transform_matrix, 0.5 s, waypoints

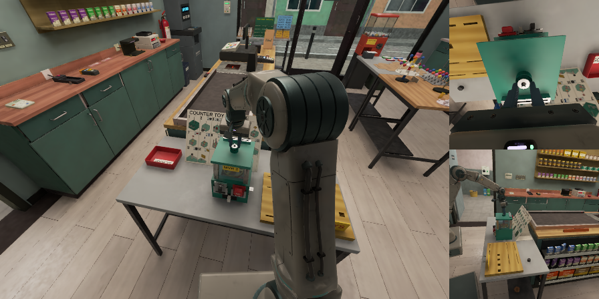R 586 90 252, 17 -4 -98, 24 97 0, 23. Base. Head -1 41. Camera 7 148 734, 75 -2 -66, -3 -100 0
matrix: -0.955 0.243 0.171 0.586 0.239 0.970 -0.042 0.090 -0.176 0.001 -0.984 0.252; gripper: 0.023
base: 0.000 0.000 0.000
head: -0.025 0.724

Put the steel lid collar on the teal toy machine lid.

matrix: -0.955 0.243 0.170 0.586 0.239 0.970 -0.043 0.089 -0.175 0.000 -0.985 0.254; gripper: 0.036
head: -0.028 0.725
